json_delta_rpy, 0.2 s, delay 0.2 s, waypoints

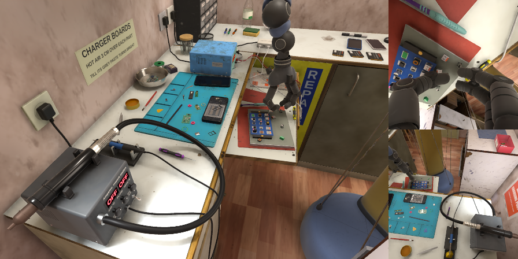R 386 -396 810, -7 20 -98, -100 -7 6, 12, tips 0 -18 159, 15 17 160, -15 16 160. Base. Camera 943 228 1382, -21 -72 -66, -95 31 -4

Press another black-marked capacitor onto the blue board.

{"arm": {"position": {"x": -17.1, "y": -4.3, "z": -15.3}, "rotation": {"roll": -1.4, "pitch": -0.7, "yaw": 9.1}, "thumb": {"thumb_x": 0.0, "thumb_y": -0.6, "thumb_z": 0.1}, "index": {"index_x": 0.0, "index_y": 0.5, "index_z": 0.0}, "middle": {"middle_x": 0.0, "middle_y": -0.1, "middle_z": -0.1}}, "base": {"forward": -0.3, "left": -0.2, "turn_left": 0.0}}
